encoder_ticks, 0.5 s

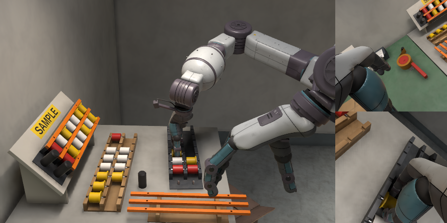R joints 141 47 -115 115 89 -87 150, 665 -193 37, -4 38 -92, 8 -92 -38, 16, tips 22 33 153, 23 82 155, 9 56 79. L joints 91 82 -16 130 88 -99 42, 520 398 335, 0 0 -100, -100 0 0, 119, tips 22 14 152, 30 -130 154, 6 -130 154. Torso joints 349. Base. Camera 654 929 726, 4 -91 -42, -100 -4 0
3654,2586,742,3354,3066,1054,3752,16,22,33,153,23,82,155,9,56,79,3085,2986,1869,3524,3053,923,2526,119,22,14,152,30,-130,154,6,-130,154,349,0,0,2048

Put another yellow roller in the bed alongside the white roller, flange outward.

3654,2587,742,3355,3065,1054,3753,22,22,29,153,22,86,155,9,56,79,3085,2987,1869,3524,3053,923,2526,119,22,14,152,30,-130,154,6,-130,154,349,0,0,2048
